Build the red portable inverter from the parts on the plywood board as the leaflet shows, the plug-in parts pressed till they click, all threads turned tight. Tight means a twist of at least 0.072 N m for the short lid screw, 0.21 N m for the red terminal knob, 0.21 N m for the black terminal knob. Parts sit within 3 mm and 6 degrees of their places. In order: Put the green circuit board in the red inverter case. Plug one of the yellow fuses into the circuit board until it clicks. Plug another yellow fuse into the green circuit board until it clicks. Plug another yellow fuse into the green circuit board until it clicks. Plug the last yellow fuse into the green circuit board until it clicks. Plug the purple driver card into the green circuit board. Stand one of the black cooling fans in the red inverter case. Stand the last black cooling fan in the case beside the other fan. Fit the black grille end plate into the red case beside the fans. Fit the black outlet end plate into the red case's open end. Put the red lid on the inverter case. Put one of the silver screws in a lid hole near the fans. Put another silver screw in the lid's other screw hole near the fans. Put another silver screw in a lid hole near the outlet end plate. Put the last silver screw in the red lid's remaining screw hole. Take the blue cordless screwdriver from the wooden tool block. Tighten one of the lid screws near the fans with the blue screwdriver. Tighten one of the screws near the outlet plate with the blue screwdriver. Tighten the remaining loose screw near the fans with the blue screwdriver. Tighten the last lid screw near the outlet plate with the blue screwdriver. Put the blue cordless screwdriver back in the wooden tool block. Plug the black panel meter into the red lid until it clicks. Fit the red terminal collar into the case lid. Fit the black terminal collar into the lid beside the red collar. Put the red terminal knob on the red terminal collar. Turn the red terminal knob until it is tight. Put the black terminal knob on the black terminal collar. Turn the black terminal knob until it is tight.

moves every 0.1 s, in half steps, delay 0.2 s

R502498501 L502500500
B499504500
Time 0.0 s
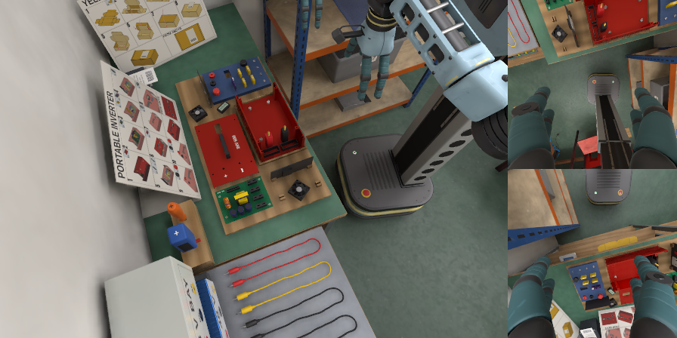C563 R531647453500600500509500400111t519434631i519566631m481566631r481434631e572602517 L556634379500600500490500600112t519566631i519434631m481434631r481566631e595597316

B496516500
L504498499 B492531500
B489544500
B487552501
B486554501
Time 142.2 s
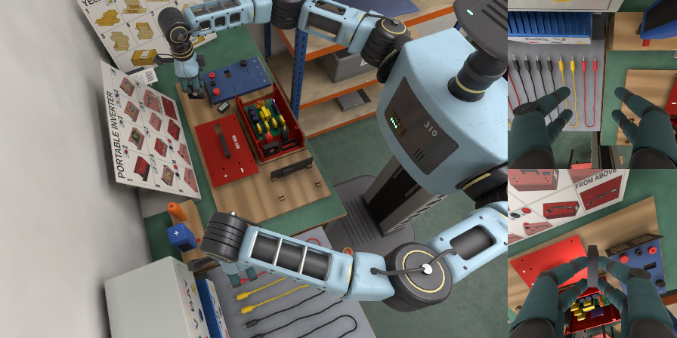C563 R445678411499600501508499600008t519489630i519513630m481512631r481488630e515632438 L480677280500600500465500594060t519538631i519462631m481462631r481537631e556628264

R583500463498588499500
R584498465498588499500
R584500465500586498500
R584500465500586498500
R583500463499586496500
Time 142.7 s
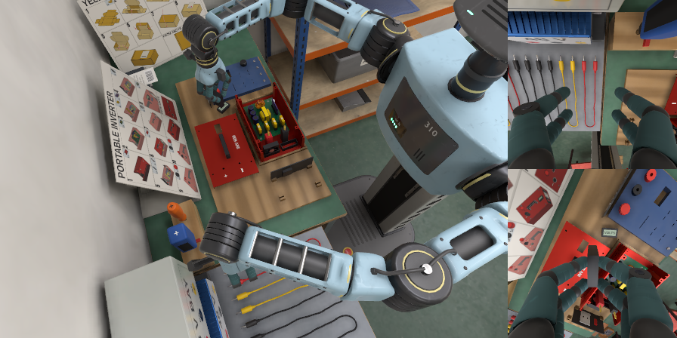C563 R462678403499600500566501575008t519489630i519513630m481512631r481488630e522632449 L480677280500600500465500594060t519538631i519462631m481462631r481537631e556628264

R581500463499586496500
R581500463500586498500
R581500463500586498500
R583498463498588499500
R583498463498588499500e508494506
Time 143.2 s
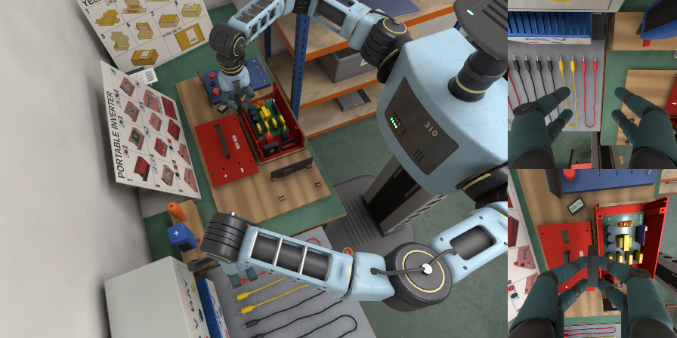C563 R480678395499600501599501515008t519489630i519513630m481512631r481488630e527633455 L480677280500600500465500594060t519538631i519462631m481462631r481537631e556628264

R583500463498586499500
R581500463500586498500t500518491i500471483r500528483
R581500463500586498500
R581500463499586496500
R578500466500582498500
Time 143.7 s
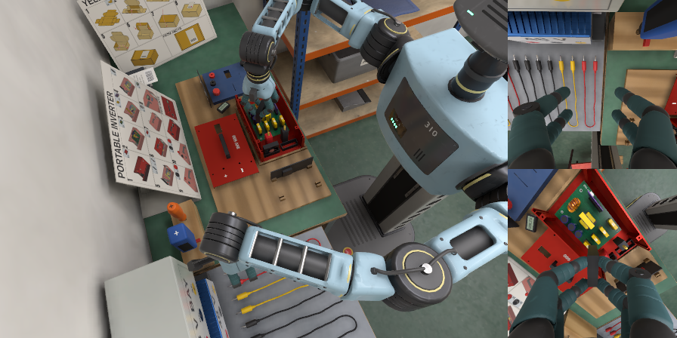C563 R496678388499600500591501459008t519489630i519513630m481512631r481488630e529633457 L481677280500600500465500594060t519538631i519462631m481462631r481537631e556628265

R558500475500558498500
hold
hold
R504500499498502499500
hold
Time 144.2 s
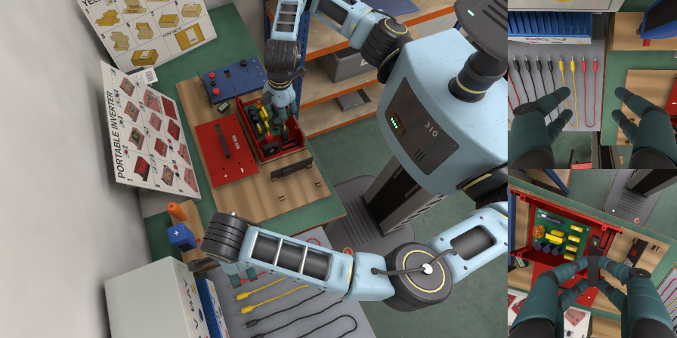C563 R508678383499600501564501424008t519489630i519513630m481513631r481488630e528632456 L481677280500600500465500594060t519538631i519462631m481462631r481537631e556628265

hold
R524504490500528498500
R543514481500554500500
R552534477500558500500e491496490
R547554480500544500500
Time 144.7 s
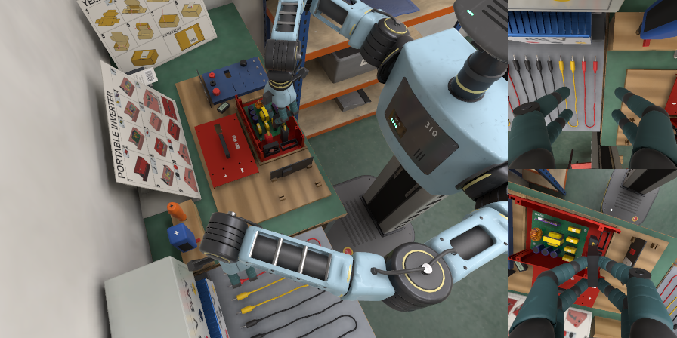C563 R510679382500600500553500415008t519489630i519513630m481513631r481488630e528632456 L480677280500600500465500594060t519538631i519462631m481462631r481537631e556628265

R532572486
R519580493500510498500
R508574498
R502560500
R502542500
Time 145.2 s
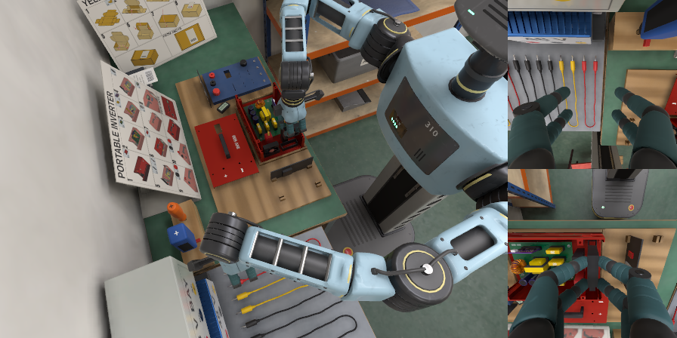C563 R516692379500600500536500407008t519489630i519513630m481513631r481488630e527634454 L481677280500600500465500594060t519538631i519462631m481462631r481537631e556628264

R504528499
R504514499t500517492i500470482m500470482r500528484
R502506500
hold
hold
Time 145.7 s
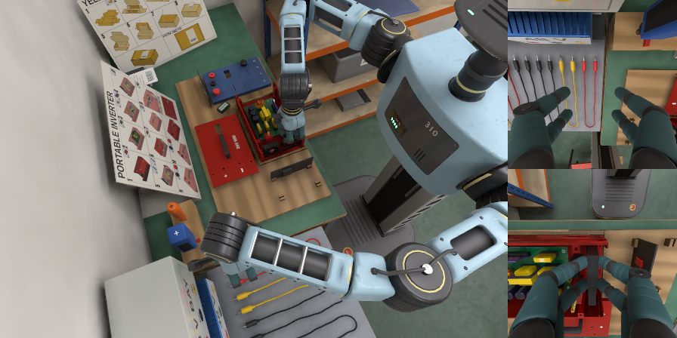C563 R516700379501600500536500407008t519489630i519513630m481512631r481488630e526637454 L481677280500600500465500594060t519538631i519462631m481462631r481537631e556628264

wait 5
R500500500
hold
hold
hold
R500502500
R500504498498498500500
R498506499496496501500
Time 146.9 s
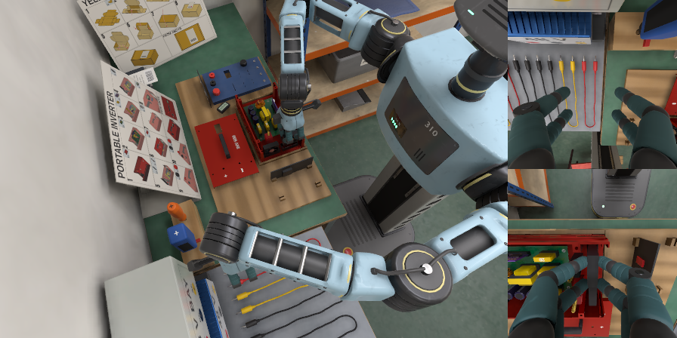C563 R516700379501600500536500407008t519489630i519513630m481512631r481488630e526637454 L480677280500600500465500594060t519538631i519462631m481462631r481537631e556628264

R498506499
R500510500
R500512500
R502516500
R502516500
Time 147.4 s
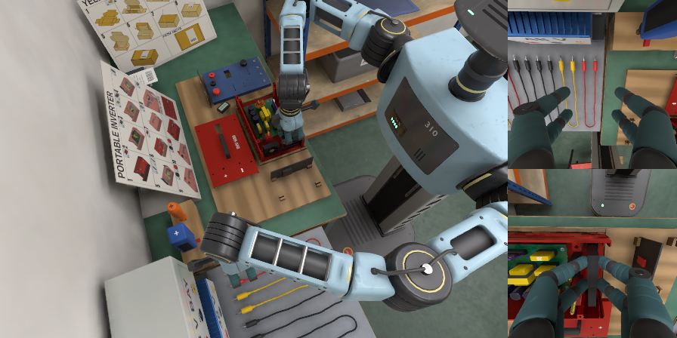C563 R515702379500600498537498407008t519489630i519513630m481512631r481488630e527638455 L480677280500600500465500594060t519538631i519462631m481462631r481537631e556628264

R502516500
R502516500
R502514500
R502512500
hold
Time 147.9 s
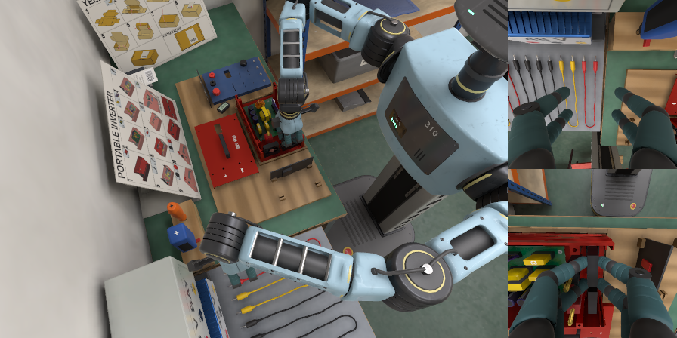C563 R515706379500600498537498407008t519489630i519513630m481512631r481488630e526639455 L481677280500600500465500594060t519538631i519462631m481462631r481537631e556628264

R502504500
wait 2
R502502500t500520490i500466478m500466477r500532479
R502500500t500516493i500473484m500472484r500526485
Rt500506498i500490496m500490496r500509496
Rt500499500i500501500m500501500r500499500
Rt500497500i500503500m500503500r500497500
Rt500495500i500505500m500505500r500495500
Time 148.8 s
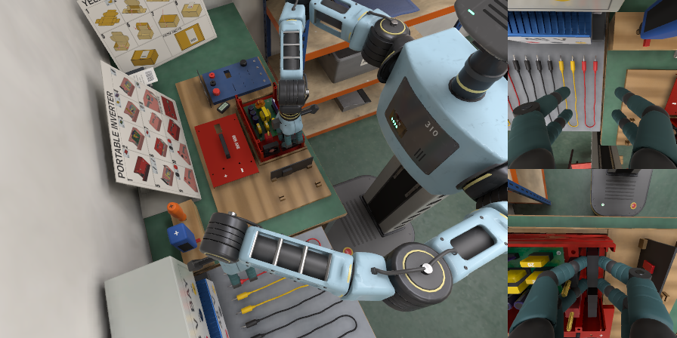C563 R515706379500600498537498407009t519488630i519514630m481513631r481487630e526639454 L481677280500600500465500594060t519538631i519462631m481462631r481537631e556628265

Rt500493500i500506500m500507500r500494500
Rt500492500
R502498500t500493500i500502500m500503500
R502496500
R502484500t500497501
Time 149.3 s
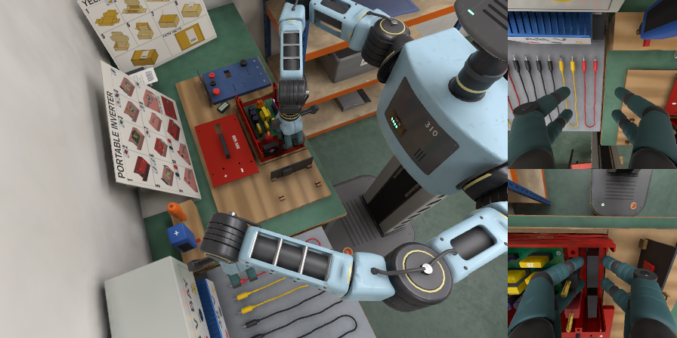C563 R515707379500600498537498407024t519480630i519520631m481520631r481480631e526639454 L481677280500600500465500594060t519538631i519462631m481462631r481537631e556628265

R502472500
R502462500t500499500i500498499m500497499r500503499
R502458500t500509497i500486495m500485495r500514495
R502454500t500520493i500472488m500471487r500528488
R497446503500498500500t500528487i500462477m500462476r500538477
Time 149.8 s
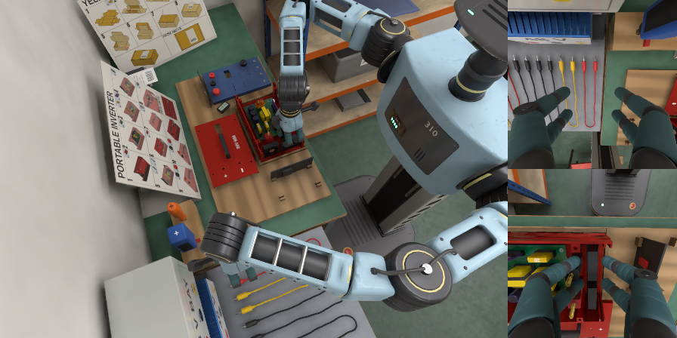C563 R515702379500600498537498407027t519476631i519520630m481519630r481481630e527638455 L480677280500600500465500594060t519538631i519462631m481462631r481537631e556628265

R480434517500486500500t500523489i500470481m500470481r500530481
R456428538500474500500t500491505i500517508m500513506r500487506
R425444564500454500500
R402470584502442501500t500492504
R388490598502432501500m500508502
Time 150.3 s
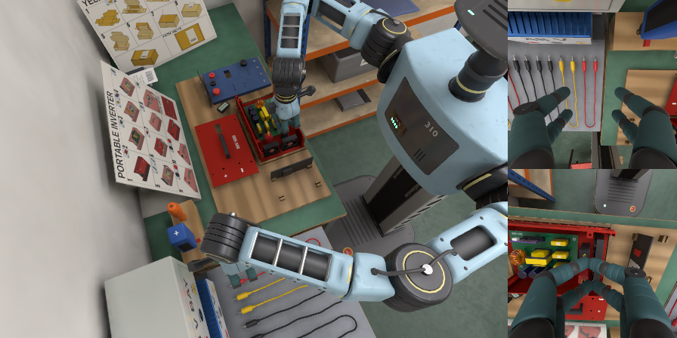C563 R510689383500600498546498411000t519488628i519504626m481507628r481492628e529636457 L481677279500600500465500594060t519538631i519462631m481462631r481537631e556628264

R381498602502430501500r500497500
R381500602502428501500r500499500
R381500602503428503500e500496498
R382500604503428503500e489492490
R382500604503428505500
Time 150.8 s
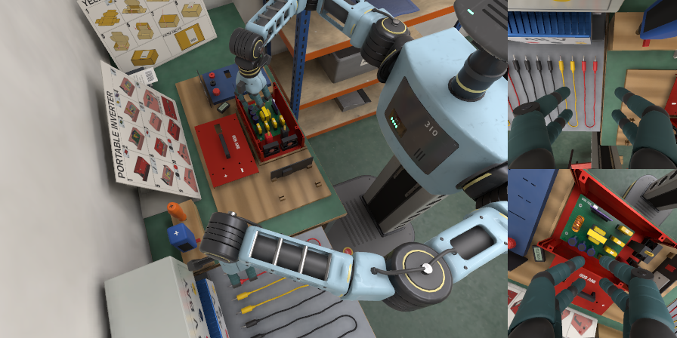C563 R484687405502600498586497448019t519482631i519518631m481518631r481482631e535637462 L480677280500600500465500594060t519538631i519462631m481462631r481537631e556628264

R382500604503430505500
R381500602503430505500
R381500602503430503500
R383502601503430503500
R391516593503432505500
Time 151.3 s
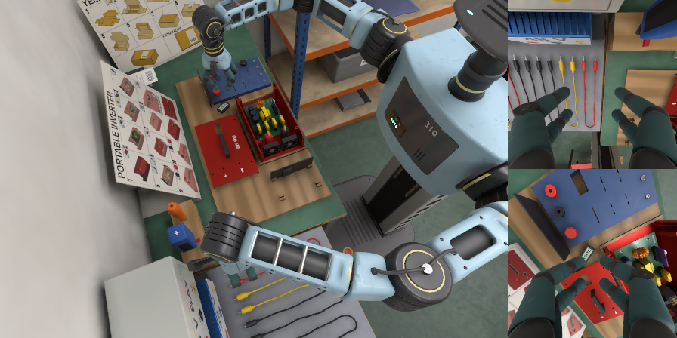C563 R460687425502600498600498493019t519482631i519518631m481518631r481482631e531636459 L480677280500600500465500594060t519538631i519462631m481462631r481537631e556628264

R405532582503440505500
R436544557503458505500
R465548533
R489540513
R499528504
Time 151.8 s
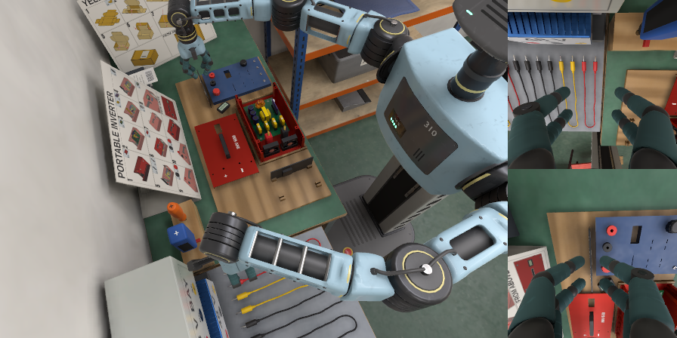C563 R440692443502600498594499535019t519482631i519518631m481518631r481482631e517637442 L480677280500600500465500594060t519538631i519462631m481462631r481537631e556628264

R502516500
hold
R504502499
hold
hold
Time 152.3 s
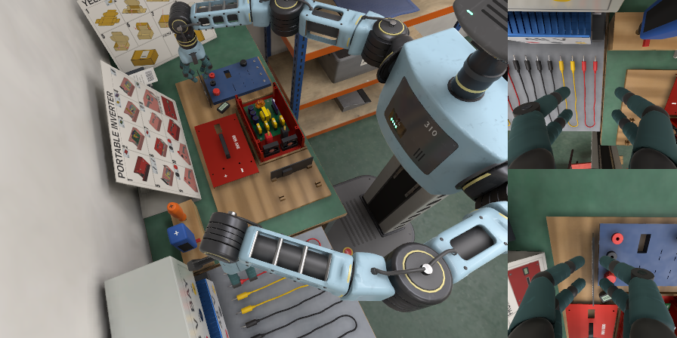C563 R439697444500600499593500536019t519482631i519518631m481518631r481482631e516639440 L480677280500600500465500594060t519538631i519462631m481462631r481537631e556628264

hold
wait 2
R505498497
hold
hold
R506496499
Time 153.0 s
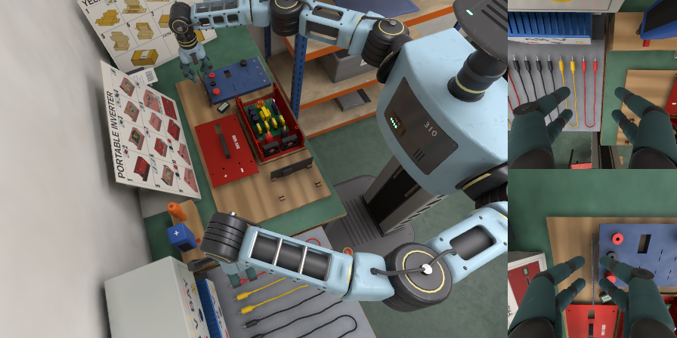C563 R439698444500600500593500536019t519482631i519518631m481518631r481482631e516639440 L480677280500600500465500594060t519538631i519462631m481462631r481537631e556628264

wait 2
R506512499
R508526498
R508532498
R506526499
R506518500
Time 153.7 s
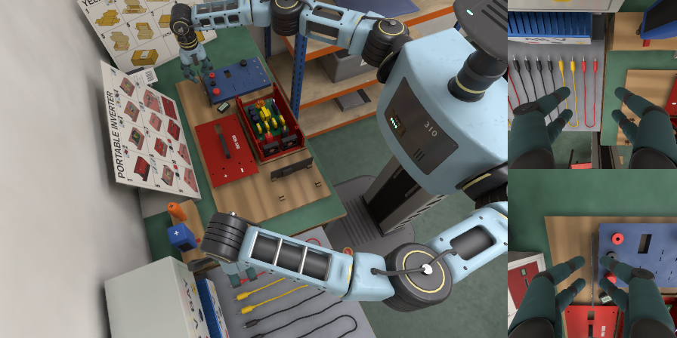C563 R439700444500600500593500536019t519482631i519518631m481518631r481482631e516641441 L480677280500600500465500594060t519538631i519462631m481462631r481537631e556628264

R504510499502500501500t500504500i500495500m500495500r500505500
hold
Rt500505500i500494500m500495500r500505500
R506498499500500500500t500505500i500494500m500495500r500505500
Rt500505500i500494500m500495500r500505500
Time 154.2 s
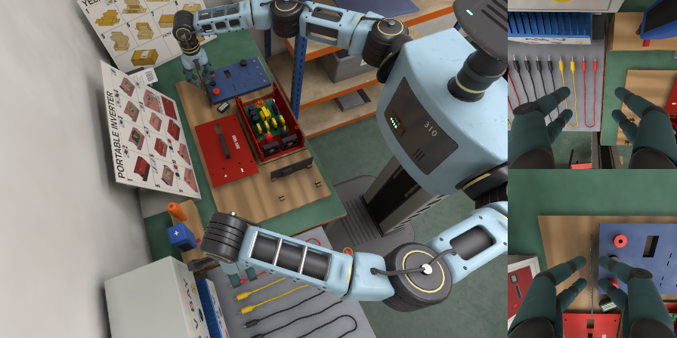C563 R439704444500600500593500536014t519485631i519515631m481515631r481485631e516642441 L480677280500600500465500594060t519538631i519462631m481462631r481537631e556628264

Rt500505500i500494500m500495500r500505500
Rt500505500i500494500m500495500r500505500
Rt500505500m500495500r500505500
Rt500503499i500493497m500495498r500506498
Rt500511494i500480489m500482490r500518490
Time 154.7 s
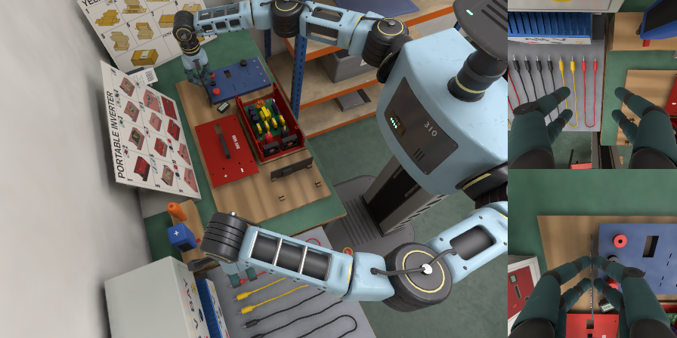C563 R439704444500600500593500536000t519491631i519508632m481509631r481491631e516642441 L480677280500600500465500594060t519538631i519462631m481462631r481537631e556628264

Rt500519488i500469479m500472481r500529481
Rt500521486i500467476m500469478r500532477
R504492499t500520488i500468477
R504474499m500470479r500530478
R504450499
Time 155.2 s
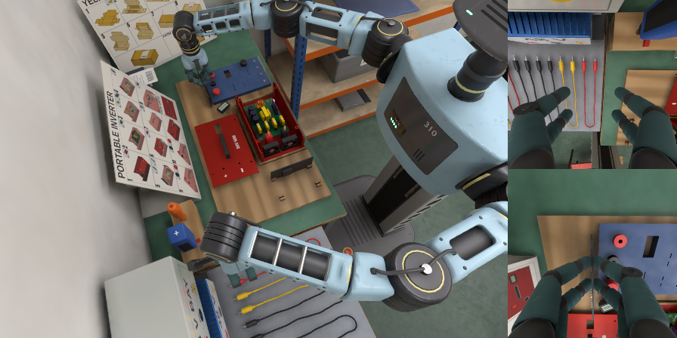C563 R439704444500600500593500536000t519494630i519506631m481506630r481494631e516642441 L480677280500600500465500594060t519538631i519462631m481462631r481537631e556628264

R504422499r500530479
R507402496500498500500
R516394484500494500500
R531400467500484500500
R559428438500466500500e537472550
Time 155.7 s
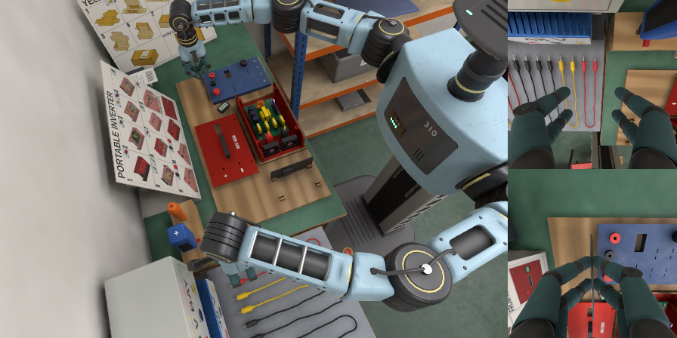C563 R439693444500600500593500537000t519494630i519506631m481506630r481494631e517637442 L480677280500600500465500594060t519538631i519462631m481462631r481537631e556628264

R583456411500446498500
R603482392500432498500
R610492386500428498500
R611498384500428498500
R611500382499430496500
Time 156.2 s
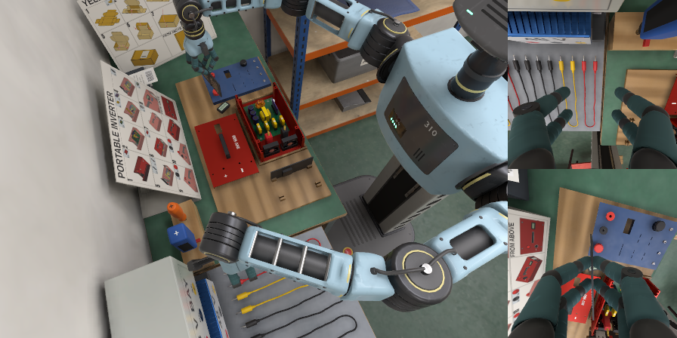C563 R451679431499600501580500560000t519494630i519506631m481506630r481494631e525632452 L480677280500600500465500594060t519538631i519462631m481462631r481537631e556628264

R609500382499428496500
R609500382497428495500
R609500382497428497500e491490490
R611500382497430497500
R611498382499428496500
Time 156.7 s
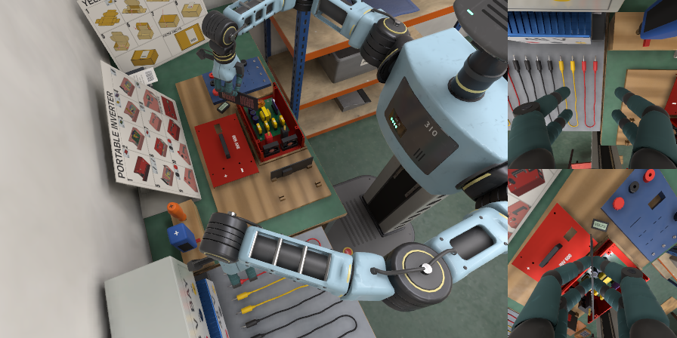C563 R473679406498600501538499592000t519494630i519506631m481506630r481494631e530634457 L480677280500600500465500594060t519538631i519462631m481462631r481537631e556628264

R611500384499428496500
R607506385499426496500
R601514392497430497500
R577526419497450497500
R548534451498472499500
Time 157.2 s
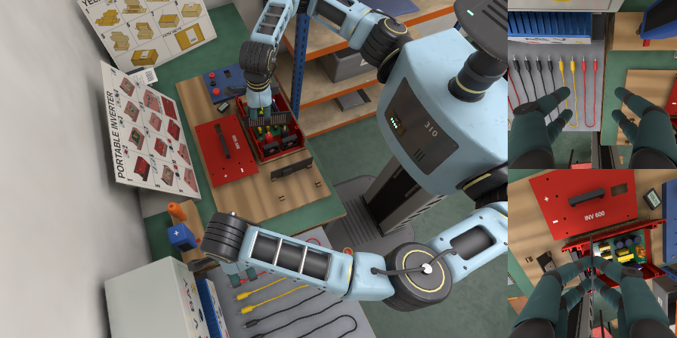C563 R496679381499600501486499599000t519494630i519506631m481506630r481494631e524631451 L480677280500600500465500594060t519538631i519462631m481462631r481537631e556628265

R524536480
R511528493
R506516499
hold
hold
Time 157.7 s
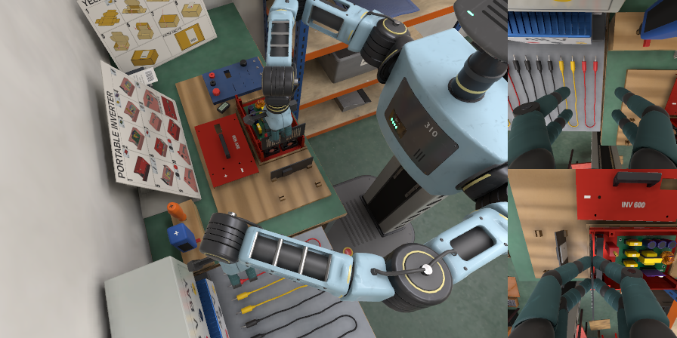C563 R506686370500600500464500593000t519494630i519506631m481506630r481494631e519632445 L480677280500600500465500594060t519538631i519462631m481462631r481537631e556628264

hold
R502500500
hold
hold
hold
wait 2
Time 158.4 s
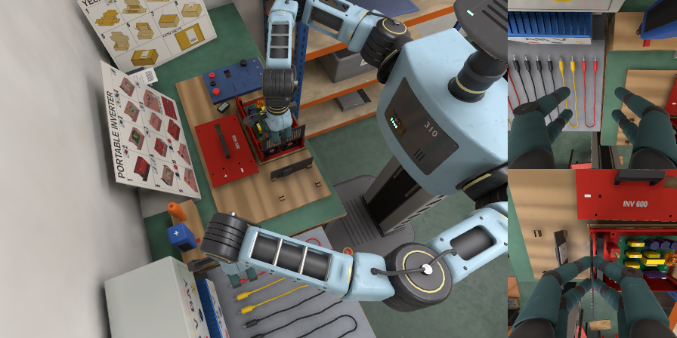C563 R506686370500600500464500593000t519494630i519506631m481506630r481494631e520632445 L480677280500600500465500594060t519538631i519462631m481462631r481537631e556628264

R502498500
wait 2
R500502500504502501500
R498504499507504502500
R498508499507504502500
R500508498e496492491
R502510500e497498495
R502510500e500496498
R504510501e498506499
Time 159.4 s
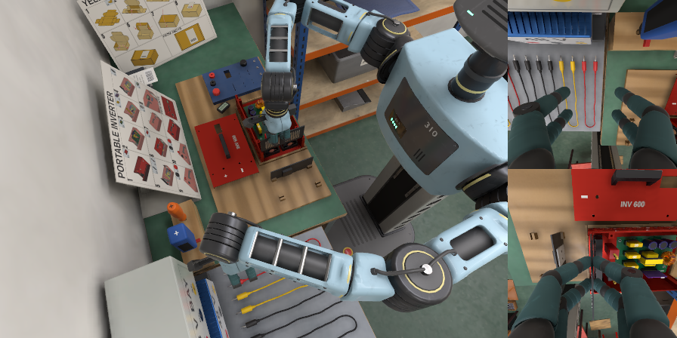C563 R505688370499600503466497594000t519494630i519506631m481506630r481494631e518632444 L480677279500600500465500594060t519538631i519462631m481462631r481537631e556628264

R504512501e500504498
R502518500t500519490i500468477
R502528500
R502534500
R502538500
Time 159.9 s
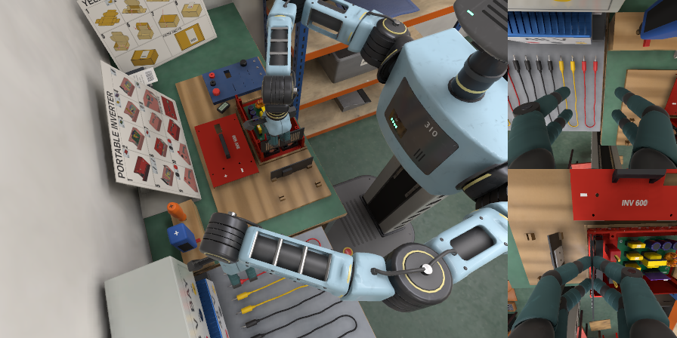C563 R505691370499600503466497594000t519493630i519506631m481506630r481494631e518633444 L481677280500600500465500594060t519538631i519462631m481462631r481537631e556629265

R504538499
R502536500
R504530501
R502524501
R502516500
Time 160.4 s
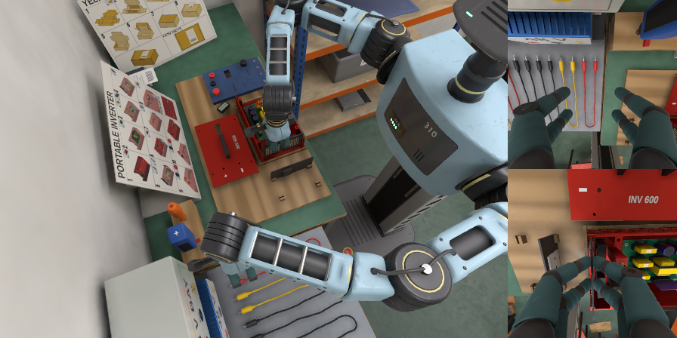C563 R505699370499600503466496594000t519493630i519506631m481506630r481494631e518636443 L480677280500600500465500594060t519538631i519462631m481462631r481537631e556629265

R502512500
R502508500
hold
hold
hold
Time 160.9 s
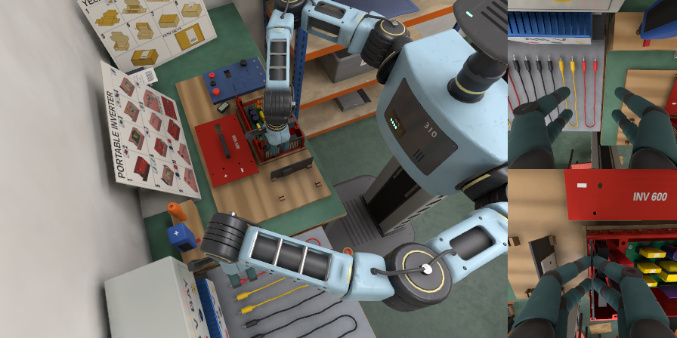C563 R505703370499600503466497594000t519493630i519506631m481506630r481494631e518637443 L480677280500600500465500594060t519538631i519462631m481462631r481537631e556629265

Rt500515492i500475484m500476485r500524485
Rt500505498i500491496m500491496r500509496
Rt500499500i500501500m500501500r500499500
Rt500497500i500503500m500503500r500497500
Rt500495500i500505500m500505500r500495500
Rt500492500i500510500m500508500r500492500
Ri500510500r500493500
Rt500496501i500510500
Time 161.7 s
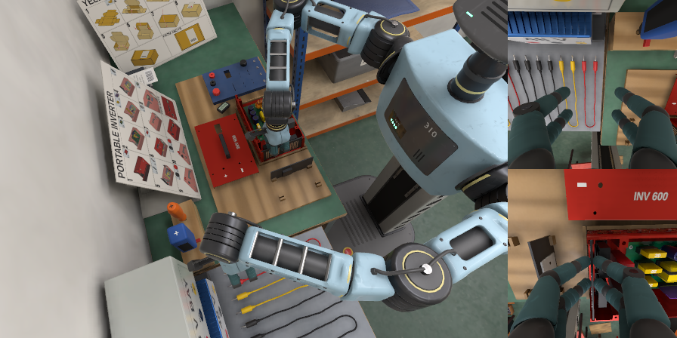C563 R505703370499600503466497594002t519490630i519509631m481509631r481490631e518637443 L481677280500600500465500594060t519538631i519462631m481462631r481537631e556629265

R502498501i500509500m500506501r500498500
R502488501i500509501
R502474501i500505501m500506501
R502464501i500498501m500502501
R507462496t500498500i500498500m500501500r500498500
